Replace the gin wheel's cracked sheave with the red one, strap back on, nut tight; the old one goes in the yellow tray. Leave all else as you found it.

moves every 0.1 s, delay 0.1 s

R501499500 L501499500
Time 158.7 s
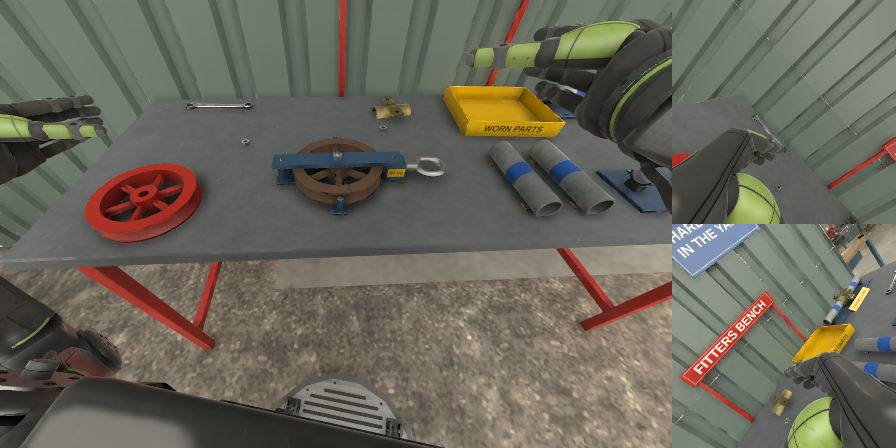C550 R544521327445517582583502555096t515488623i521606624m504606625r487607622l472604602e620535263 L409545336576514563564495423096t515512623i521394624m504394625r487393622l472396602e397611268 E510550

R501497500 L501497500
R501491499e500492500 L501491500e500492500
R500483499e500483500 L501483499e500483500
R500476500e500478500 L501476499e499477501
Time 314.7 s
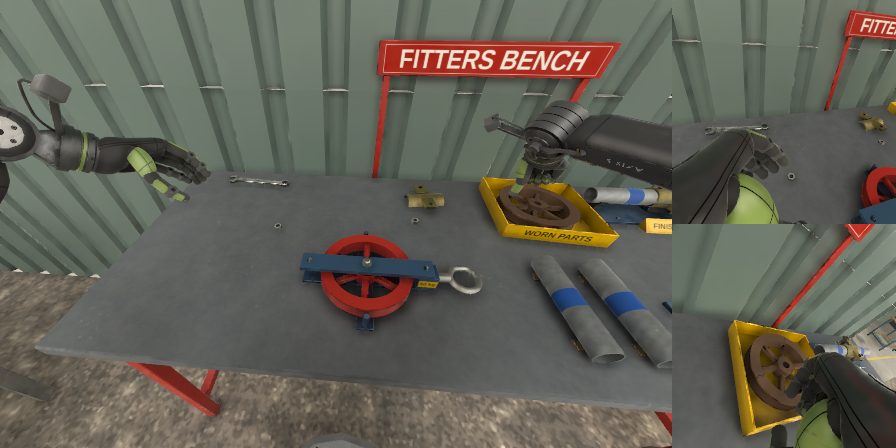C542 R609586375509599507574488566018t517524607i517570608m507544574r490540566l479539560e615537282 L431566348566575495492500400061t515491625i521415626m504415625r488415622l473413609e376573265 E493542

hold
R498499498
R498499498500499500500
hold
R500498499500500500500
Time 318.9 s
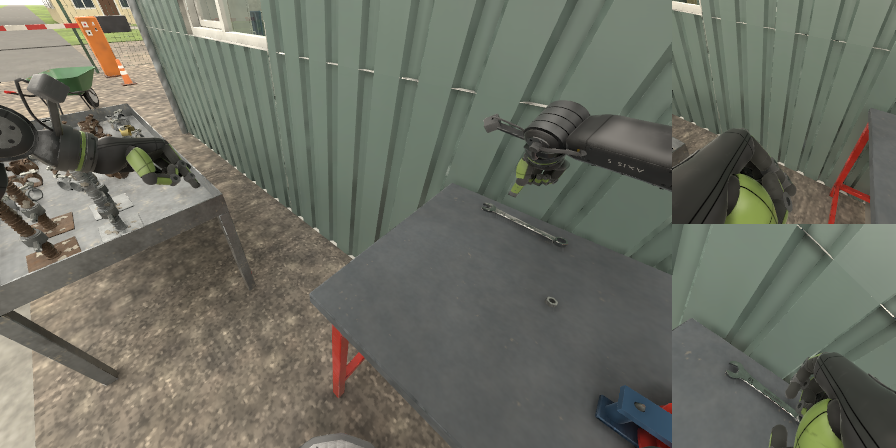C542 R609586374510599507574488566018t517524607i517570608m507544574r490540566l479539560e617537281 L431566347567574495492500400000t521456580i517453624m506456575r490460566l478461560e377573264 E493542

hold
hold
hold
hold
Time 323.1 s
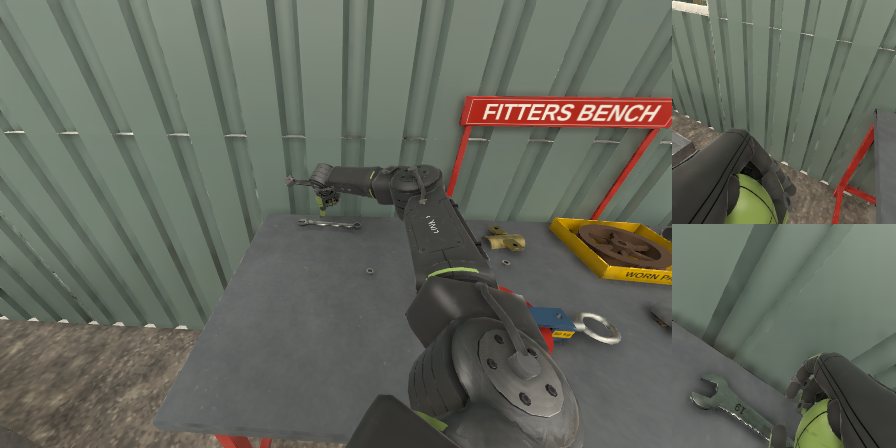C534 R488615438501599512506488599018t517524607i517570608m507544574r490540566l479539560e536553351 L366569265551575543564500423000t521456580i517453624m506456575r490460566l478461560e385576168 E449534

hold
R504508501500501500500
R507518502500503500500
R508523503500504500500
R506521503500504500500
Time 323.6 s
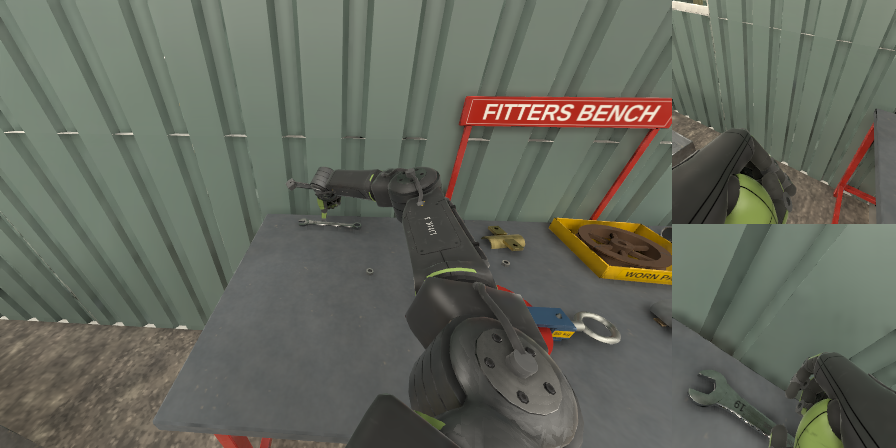C534 R489619439501599512508488599018t517524607i517570608m507544574r490540566l479539560e535555351 L366569265551575543564500423000t521456580i517453624m506456575r490460566l478461560e385576168 E449534

R504518501
R502514499
R501508499
hold
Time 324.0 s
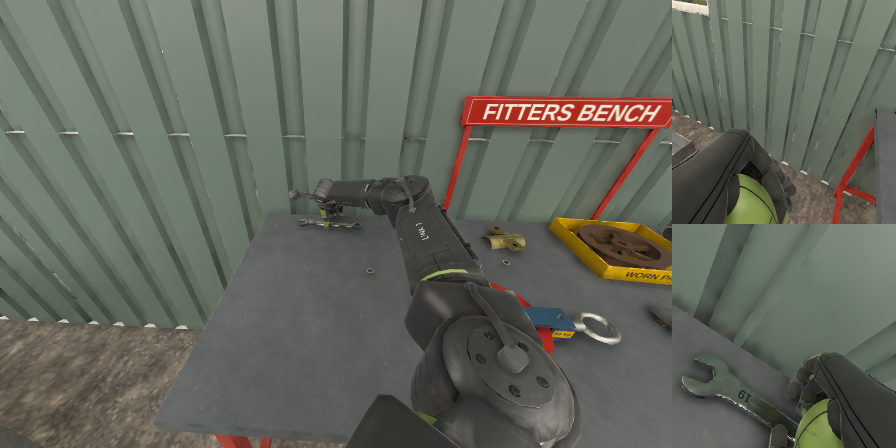C534 R491627440502599512511488599018t517524607i517570608m507544574r490540566l479539560e533558351 L366569265551575543564500423000t521456580i517453624m506456575r490460566l478461560e385576168 E449534

Rt500499500
hold
R501501499
R501502499
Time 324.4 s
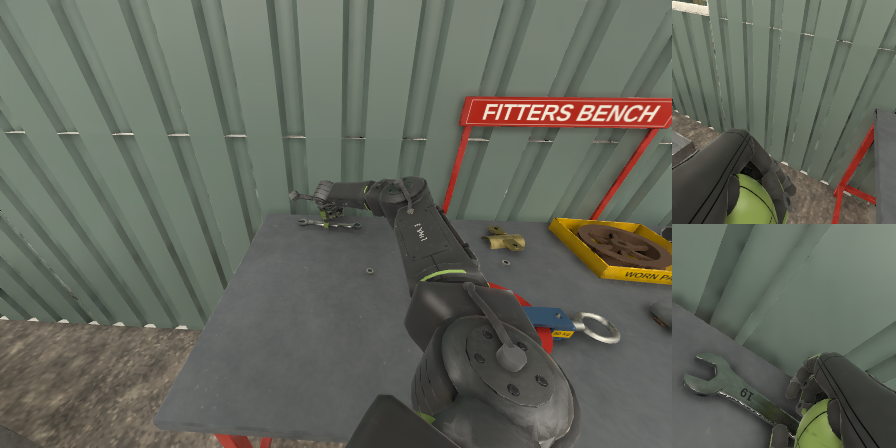C534 R491628440501599512511488599018t516524605i517570608m507544574r490540566l479539560e532559352 L366569265551575543564500423000t521456580i517453624m506456575r490460566l478461560e385576169 E449534

R501504499t501499502
R500504499t500500501
R501498499
R501498499t501500501
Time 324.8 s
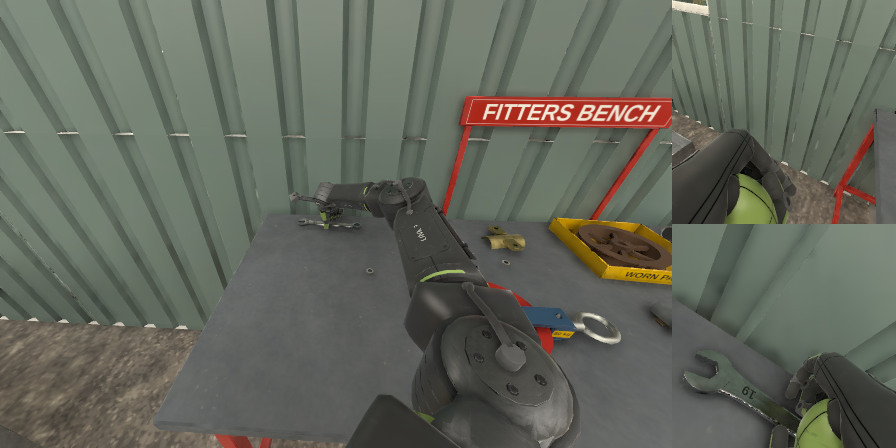C534 R491629440502599512511488599018t516524606i517570608m507544574r490540566l479539560e532559352 L366569265551575543564500423000t521456580i517453624m506456575r490460566l478461560e385576169 E449534

hold
hold
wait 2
R500501499i501495500
R500503499t500502499i500497499
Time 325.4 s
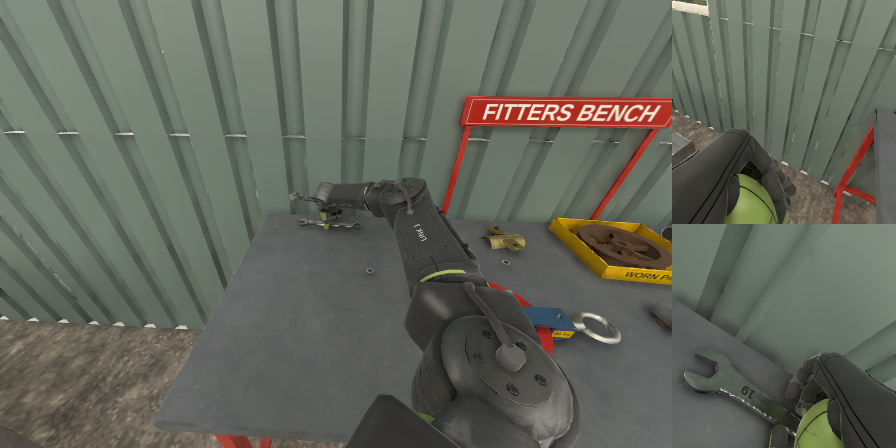C534 R491629440502599512511488599018t517524607i517570608m507544574r490540566l479539560e532559352 L366569265551575543564500423000t521456580i517453624m506456575r490460566l478461560e385576168 E449534

R500504499t501508498i501493497m500500498r500500498l500501498
Rt502515495i502488494m500500497r500500497l500500497
Rt502519494i503485492m500500497l501500497
Rt502514495i502489495m500500497r500500497l501500497
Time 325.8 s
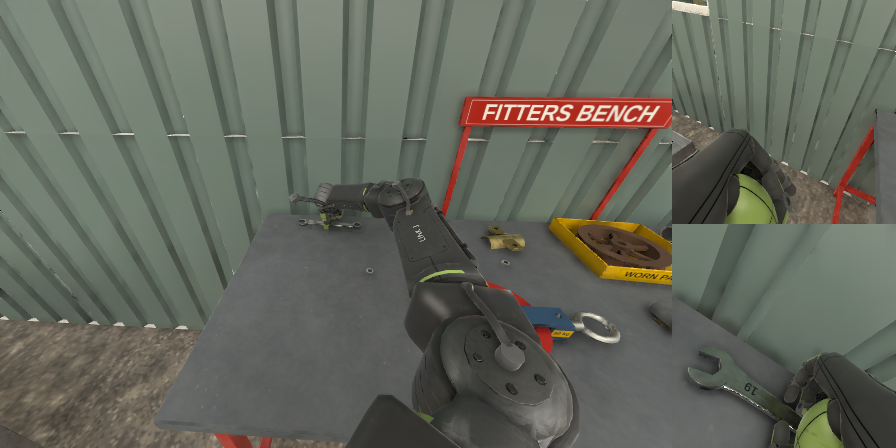C534 R491630440502599512511488599008t517530604i518562605m507544572r490540564l479539558e532560352 L366569265551575543564500423000t521456580i517453624m506456575r490460566l478461560e385576169 E449534

Rt502515495i502487495m500500497r500500497
Rm500500497l500500498
Rt502514494i503486493m500500497r500500497l500500498
Rm500500497l500500498
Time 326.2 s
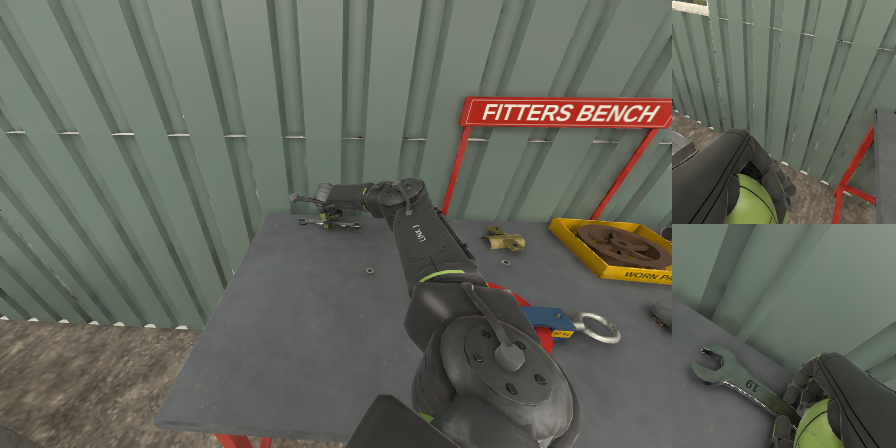C534 R490629440501599512511488599005t517533605i518562606m507544568r490540561l479539555e532560352 L366569266551575543564500423000t521456580i517453624m506456575r490460566l478461560e385576169 E449534

hold
R501502500500500500500t500512494i501487493m500500497r500501498l500501498
R500500499
R501498499m500501498
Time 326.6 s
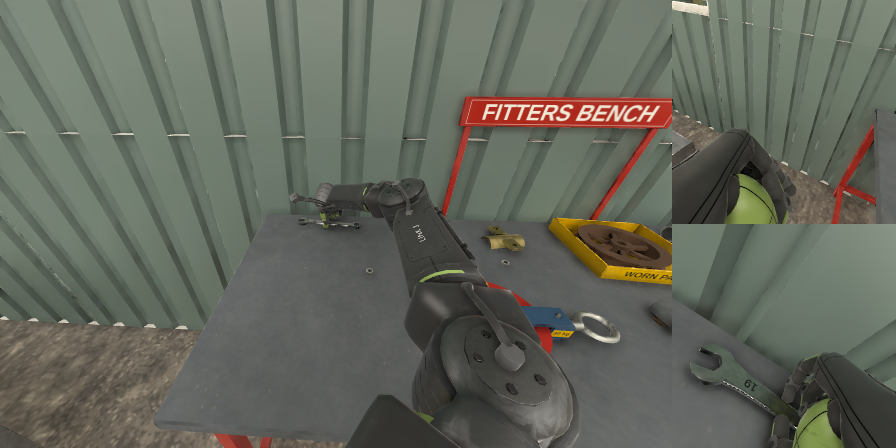C534 R490629441501599513511487599005t518533605i519562606m507544564r491541558l479540553e532560352 L366569266551575543564500423000t521456580i517453624m506456575r490460566l478461560e385576169 E449534

R501495499t501511495i501488494r499501499l500501499
R501491499m500501499r499501499
R500486498
R500483498t501510495r500501499l500501499
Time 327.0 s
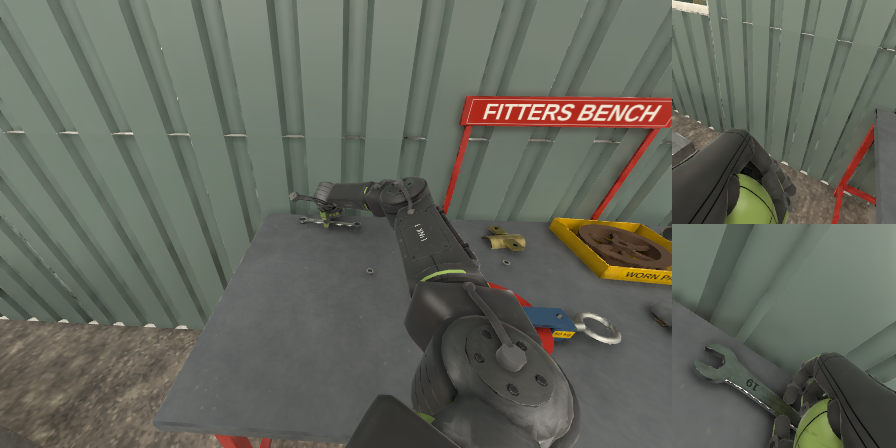C534 R491628440502599512511488599006t518533605i518562607m507545563r490542557l478541552e533559351 L366569265551575543564500423000t521456580i517453624m506456575r490460566l478461560e385576168 E449534

R500483498t500509495i502489493
R501484499t500508496i502490494r500501499
R501489499
hold
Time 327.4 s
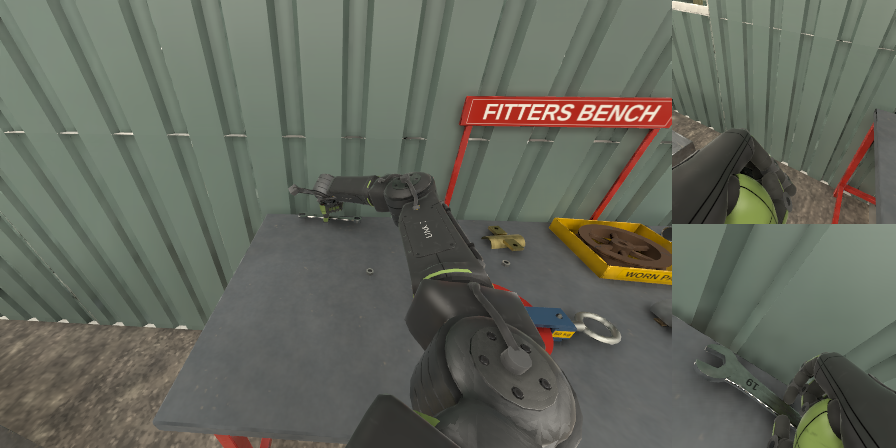C534 R491622440502599512511488599006t518533605i518562607m507545563r490542556l478542551e535556351 L366569265551575543564500423000t521456580i517453624m506456575r490460566l478461560e385576168 E449534

hold
hold
R500487498 L507508505500504501500
R500476498 L514518512500508502500
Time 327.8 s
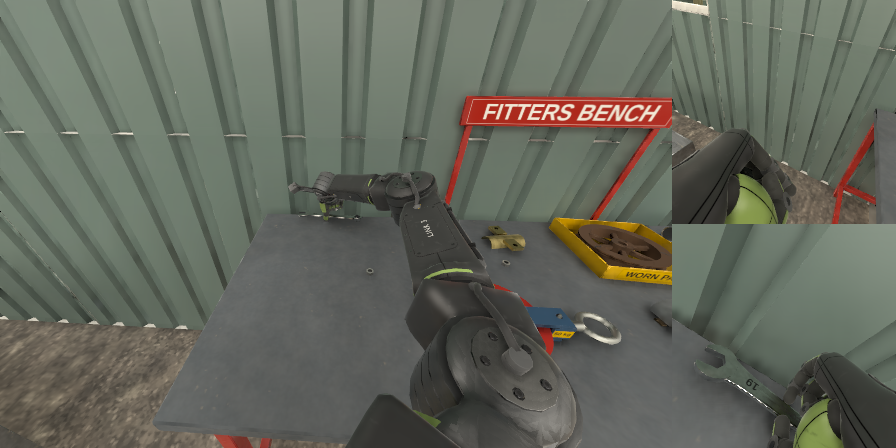C534 R491621440502599512511488599006t518533605i518562607m507545563r490543556l478542551e535556351 L366569265551575543564501423000t521456580i517453624m506456575r490460566l478461560e385576168 E449534

R500470498 L521527519499513503500
R499468497 L525531523499516504500
R497467492501497500500t499507497 L529532527499517504500
R495468486501494500500 L530528528499517504500
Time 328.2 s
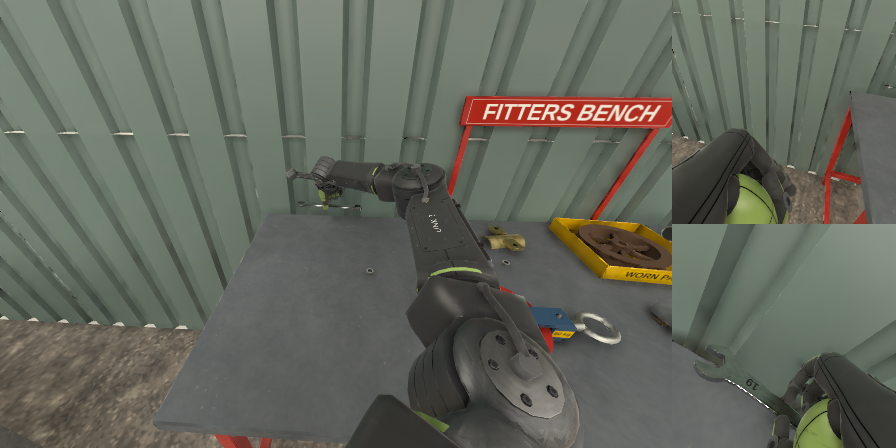C534 R490607439501599513510487599006t518533605i518562607m507545563r490543556l478542551e538551350 L378583276556578528543502410000t521456580i517453624m506456575r490460566l478461560e385583177 E449534

R492470477501489499500 L529517527500518505500
R488472469501484498500 L528508525500518505500
R485474463501482498500 L528503525499517505500
R484476461501482498500 L529500526499517505500
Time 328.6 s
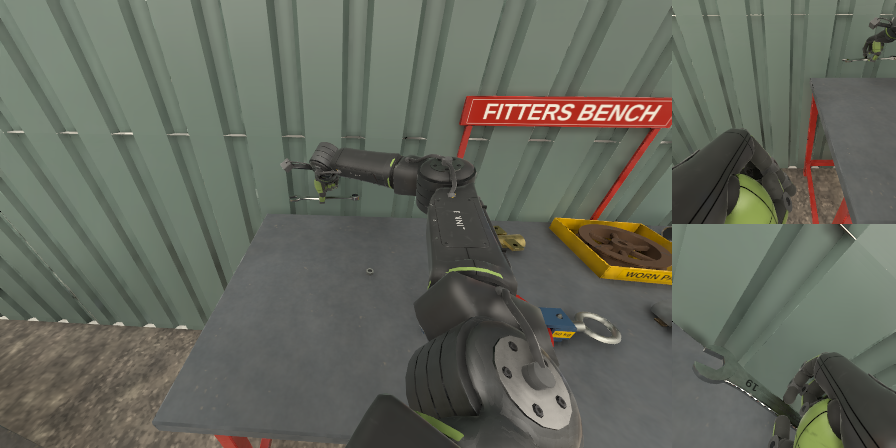C534 R485596427501599515489486598006t518533605i518562607m507545563r490543556l478542551e549548348 L390589287555582512517503402000t521456580i517453624m506456575r490460566l478461560e385585192 E449534

R484480460501482497500 L529498526499518504500
R483484459501481497500e516497494 L529498526499518504500
R482489458501481497500 L529498526500518505500
R481493456501482498500 L529499525500517505500
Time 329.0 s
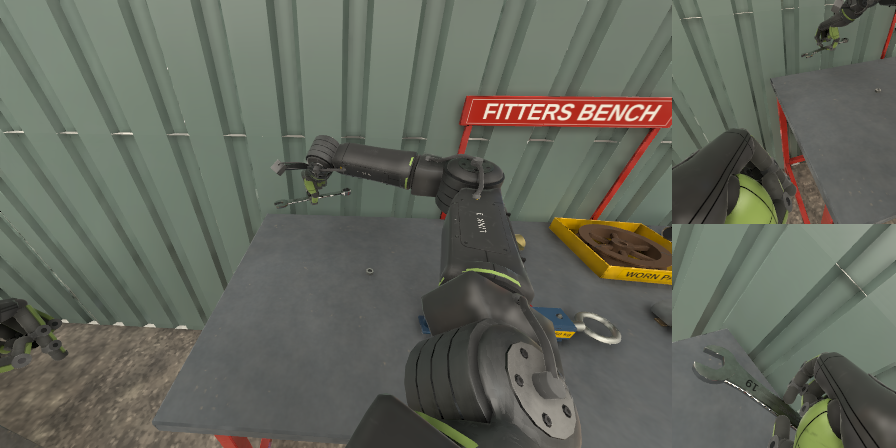C534 R478589411501599517463485592006t518533605i518562607m507545563r490543556l478542551e556547345 L402589298551586496490502400000t521456580i517453624m506456575r490460566l478461560e388581209 E449534

R481496455501482498500 L527499523500515504500
R482498455501482497500 L522499519499513503500
R481498455501482497500 L513498510500508502500
R481498455501482497500
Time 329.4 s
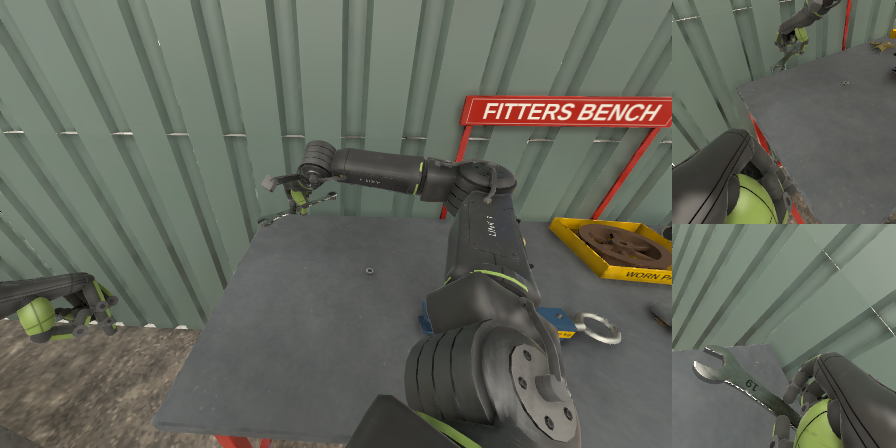C534 R470589394500598519442485580006t518533605i518562607m507545563r490543556l478542551e559549344 L411589306546588486472500404000t521456580i517453624m506456575r490460566l478461560e391578221 E449534

R481498455501482497500
R482498457501482497500e499494500
R485499463501484498500
R489498471500488499500
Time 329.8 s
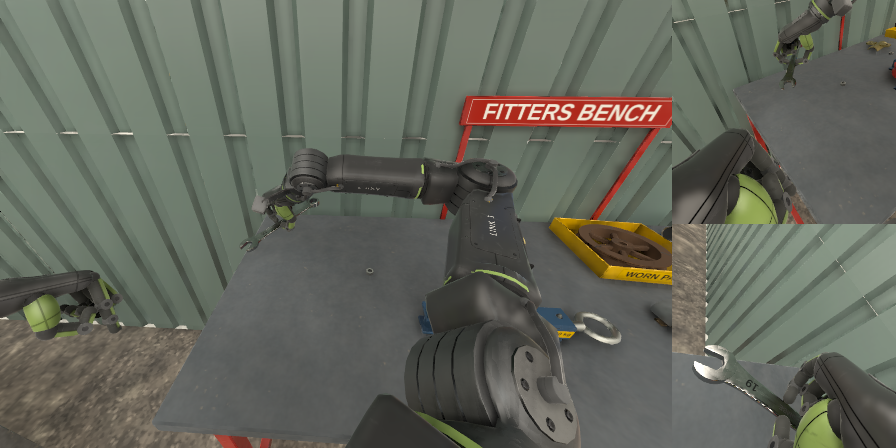C534 R462589375499598521421487560006t518533605i518562607m507545563r490543556l478542551e559547344 L411589306545588487472500404000t521456580i517453624m506456575r490460566l478461560e392577222 E449534

R494499483500494499500
R498498494500498500500
hold
hold
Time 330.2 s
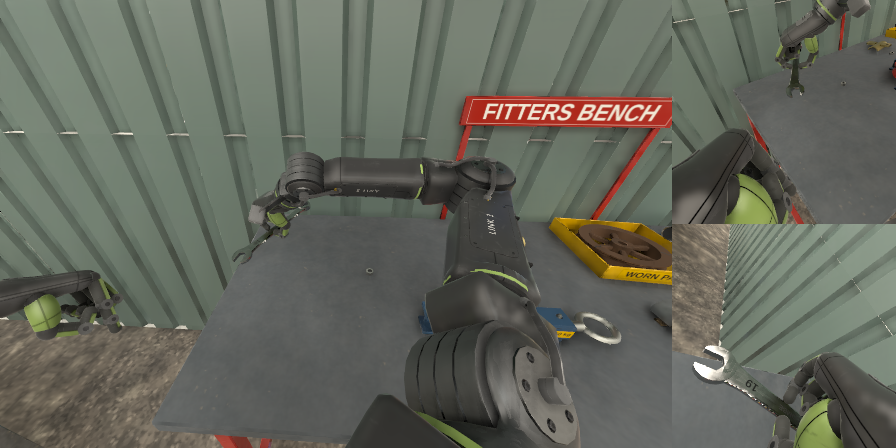C534 R460589371499598520417487555006t518533605i518562607m507545563r490543556l478542551e558547344 L411589306545588487472500404000t521456580i517453624m506456575r490460566l478461560e392578222 E449534

hold
R500498498
hold
L499499498
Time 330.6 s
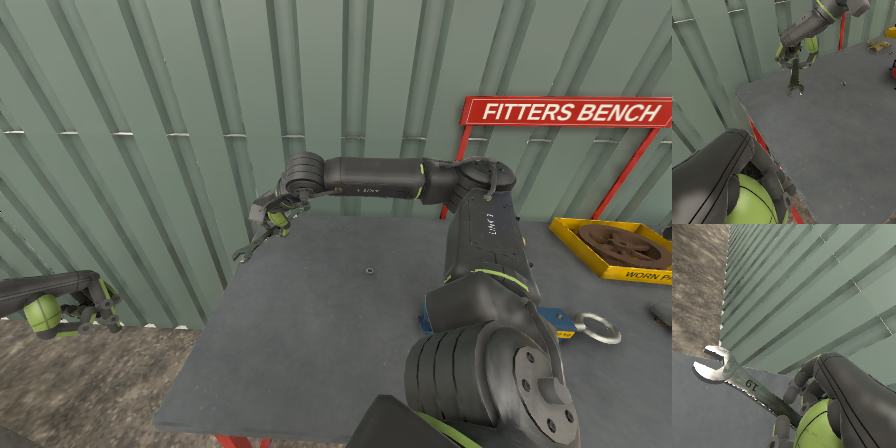C534 R460589371498598520418487555006t518533605i518562607m507545563r490543556l478542551e558547344 L411589306545588487472500404000t521456580i517453624m506456575r490460566l478461560e392578222 E449534

hold
hold
hold
B499498497
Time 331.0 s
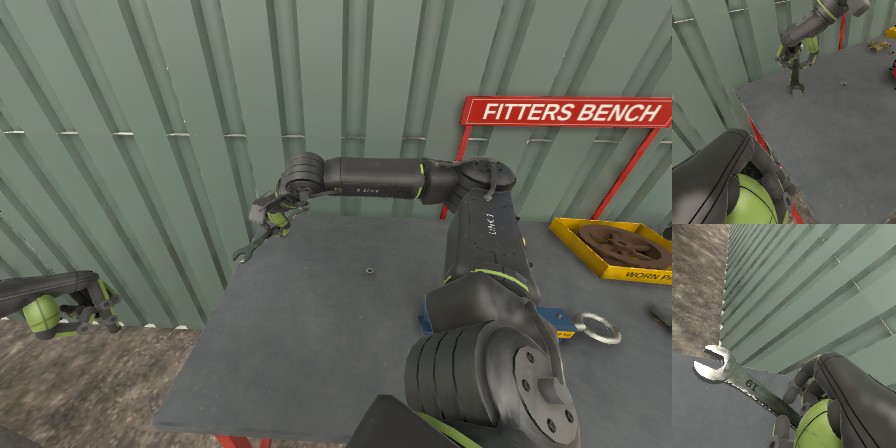C534 R460589371499598520418487555006t518533605i518562607m507545563r490543556l478542551e558547344 L411589306545588487472500404000t521456580i517453624m506456575r490460566l478461560e392578222 E449534

B495493489
B489486477
Rt499506498i502490493 B482479465
B477472454
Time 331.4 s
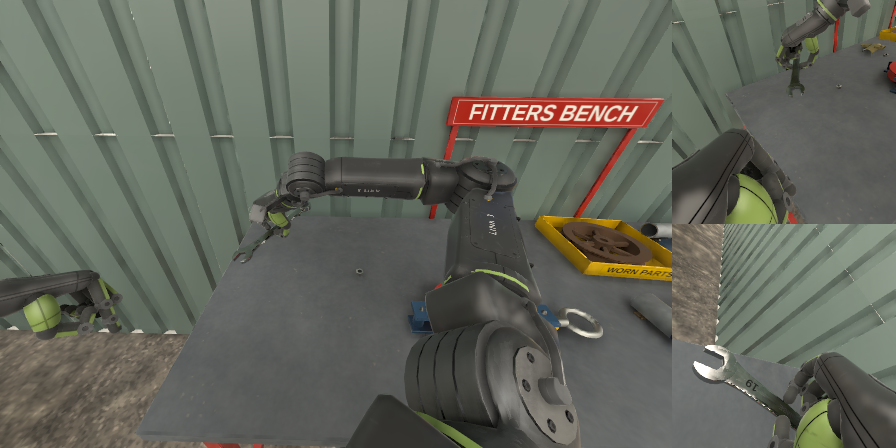C534 R461589371499598520418488555006t517533605i518562607m507545563r490543556l478542551e561547345 L412589306546588487472501404000t521456580i517453624m506456575r490460566l478461560e394578222 E449534

B472466445
Rt499508496 B467462437
Rt500513494i503487493 B464458430
B462456426
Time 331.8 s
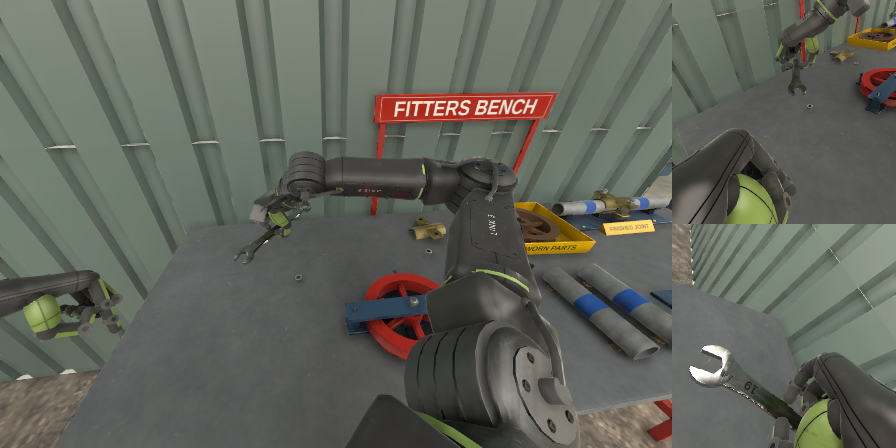C534 R461589371499598520418487555007t517531607i518562606m507545563r490543556l478542551e553547345 L411589306545588487472500404000t521456580i517453624m506456575r490460566l478461560e390578218 E449534

B460455423
B459454421
Ri499490495 B460455423
Rt501513492i499491496 B462457426
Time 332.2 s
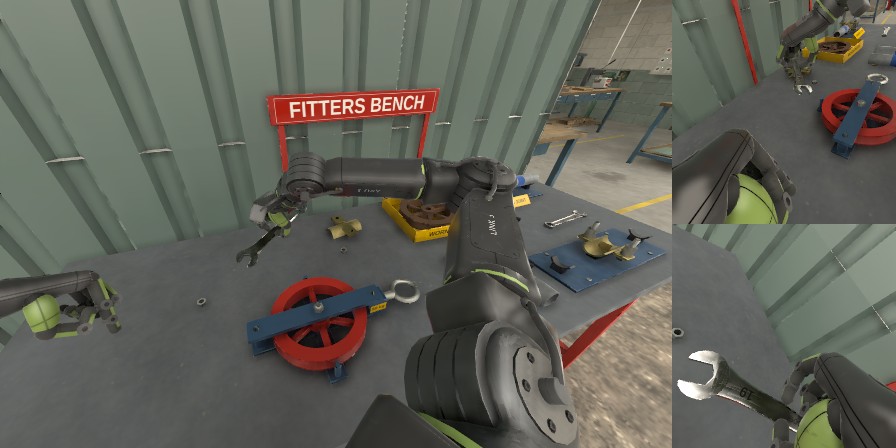C534 R460589371498598520418487555007t516530608i521559605m507545563r490543556l478542551e552547344 L411589306545588487472500404000t521456580i517453624m506456575r490460566l478461560e389577217 E449534

B464460431
Rt502513492i501492497 B469463438
B473468447
Rt502512492i501493497 B478474457
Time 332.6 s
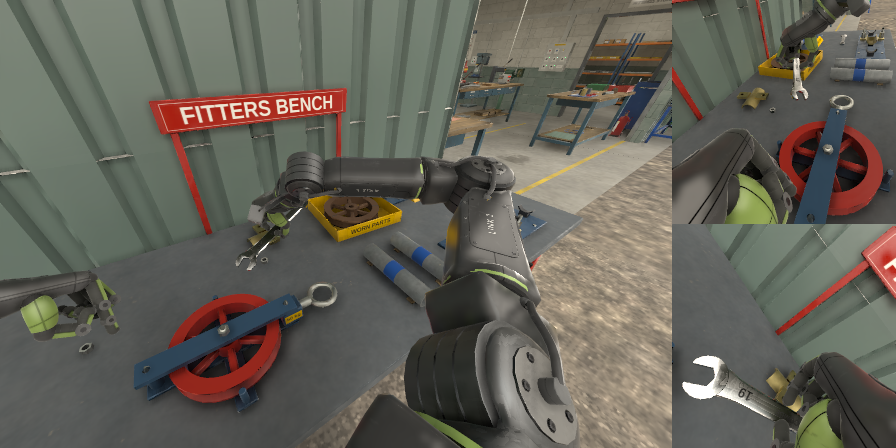C534 R459589370498598520418487555007t515530609i518560606m507545563r490543556l478542551e552547345 L410589306545588487472500404000t521456580i517453624m506456575r490460566l478461560e389578219 E449534

B484480467
Ri501493497 B490487478
Rt502511493
hold
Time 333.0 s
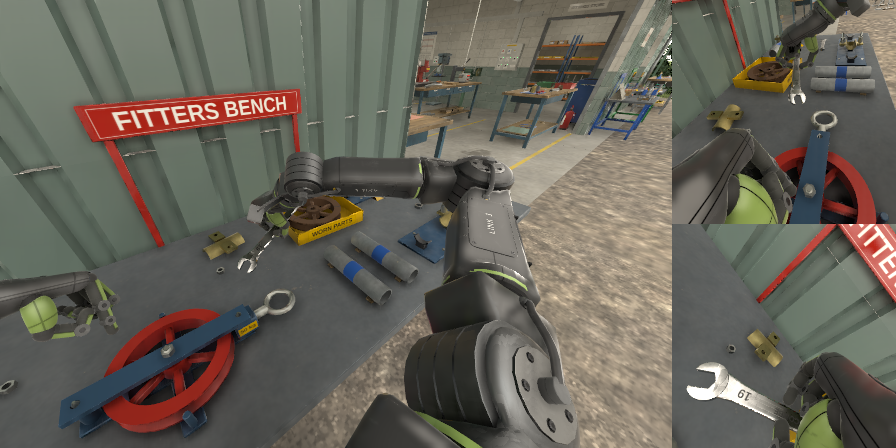C534 R459589370498598520418487555007t516531608i518561607m507545563r490543556l478542551e555547344 L410589306545588487472500404000t521456580i517453624m506456575r490460566l478461560e390577221 E449534

hold
R500498499
hold
hold
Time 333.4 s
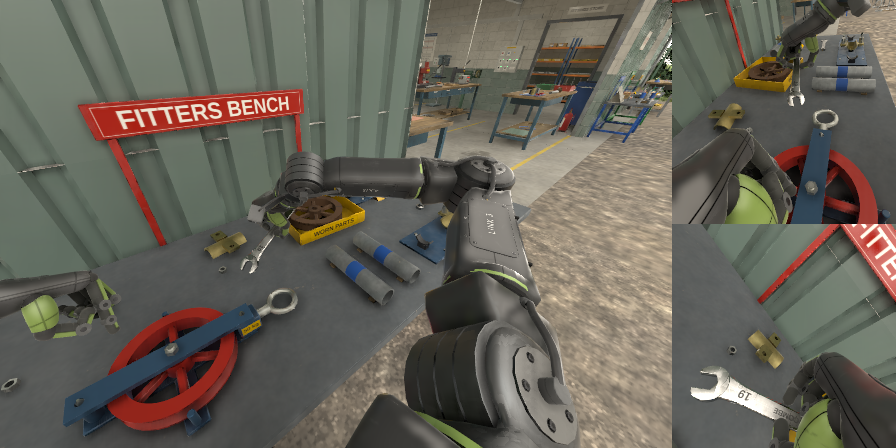C534 R460589371499598520417488555007t517531608i518561607m507545563r490543556l478542551e559547345 L411589306546588487472500404000t521456580i517453624m506456575r490460566l478461560e393578222 E449534

hold
hold
hold
hold
